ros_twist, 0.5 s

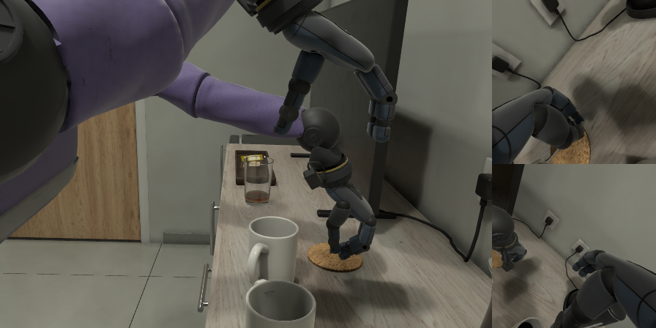R 494 54 291, 0 0 -100, 100 0 0, 83, tips 17 -11 104, 26 92 107, 7 92 107. L 572 233 52, -22 8 -97, -96 13 23, 0, tips 17 -32 105, 26 -45 106, 7 -45 106. Camera 394 -367 371, 3 96 -29, 100 -2 3

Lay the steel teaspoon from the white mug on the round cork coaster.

right_twist: {linear: {x: 0.000, y: 0.000, z: 0.000}, angular: {x: 0.00, y: 0.00, z: 0.00}}
right_gripper: {position: 0.083}
right_thumb: {thumb_x: 0.000, thumb_y: 0.000, thumb_z: 0.000}
right_index: {index_x: 0.000, index_y: 0.000, index_z: 0.000}
right_middle: {middle_x: 0.000, middle_y: 0.000, middle_z: 0.000}
left_twist: {linear: {x: 0.002, y: 0.000, z: -0.047}, angular: {x: 0.01, y: -0.04, z: -0.03}}
left_gripper: {position: 0.000}
left_thumb: {thumb_x: 0.000, thumb_y: 0.000, thumb_z: 0.000}
left_index: {index_x: 0.000, index_y: 0.000, index_z: 0.000}
left_middle: {middle_x: 0.000, middle_y: 0.000, middle_z: 0.000}
